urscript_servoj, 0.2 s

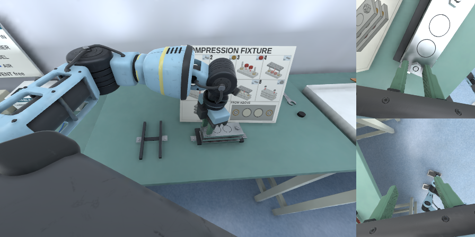R joints 120 85 -76 133 101 -101 -70, 343 -374 171, 1 0 -100, -87 -49 -1, 68. L joints 116 22 -90 96 -92 89 -152, 499 59 75, 0 0 -100, -73 -69 0, 27. Torso joints 392. Base. Head 25 50. Camera 190 32 471, 59 27 -76, 42 -91 0
servoj([2.0891, 1.4856, -1.3190, 2.3256, 1.7593, -1.7702, -1.2222]) # right
rq_move(98) # right
servoj([2.0183, 0.3779, -1.5782, 1.6733, -1.6103, 1.5487, -2.6576]) # left
rq_move(192) # left
set_torso([0.392])
set_base([0.000, 0.000, 0.0000])
set_head([0.4315, 0.8694])

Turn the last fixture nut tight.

servoj([2.0871, 1.4860, -1.3207, 2.3259, 1.7573, -1.7682, -1.2227]) # right
servoj([2.0244, 0.3777, -1.5897, 1.6732, -1.6053, 1.5392, -2.4479]) # left
set_base([0.000, 0.000, -0.0004])
set_head([0.4299, 0.8694])
